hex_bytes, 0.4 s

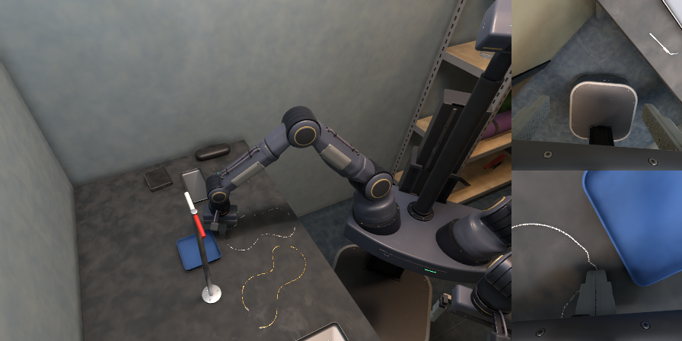R -121 952 682, 0 100 0, -100 0 0, 0. L 472 783 296, 0 100 0, -91 0 41, 110. Base. Camera 964, 0 69 72, 100 0 0

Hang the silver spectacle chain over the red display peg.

8047E07337EF818839FEE800800800800800800000800800800
